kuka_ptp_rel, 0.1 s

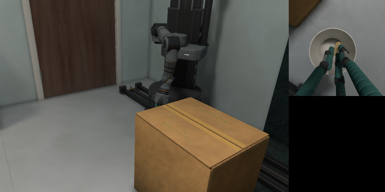R joints 35 -71 90 110 36 -47 153, 502 42 186, 40 -4 -92, 74 -58 34, 16. Torso joints 345. Base. Camera 1703 496 933, -84 -38 -40, -43 90 3

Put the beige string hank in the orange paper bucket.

PTP_REL {A1 -1.15, A2 1.58, A3 4.23, A4 -5.20, A5 -0.18, A6 0.79, A7 -1.03}
GRIP(0.0)
